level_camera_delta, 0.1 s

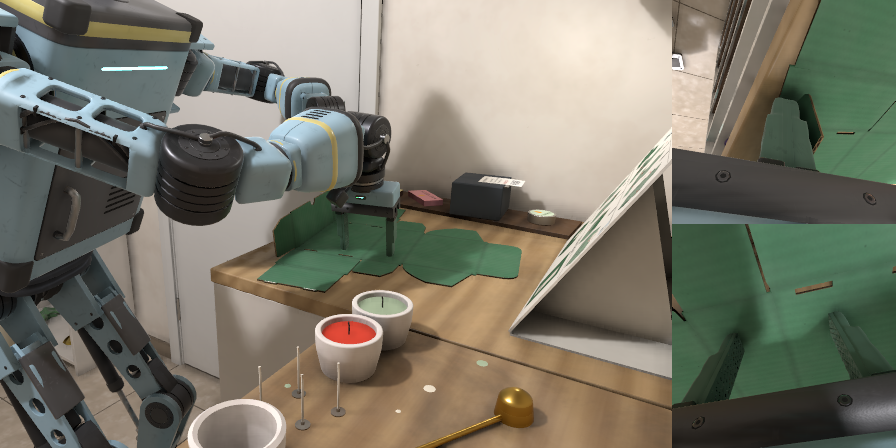R 61 318 887, 7 98 19, -93 0 36, 75. L 13 307 1119, 17 95 -28, 92 -25 -31, 0. Base. Camera 1185, 0 30 95, 100 -1 0

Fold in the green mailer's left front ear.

R500514500500500500501 L522501478505501504500 B500500500
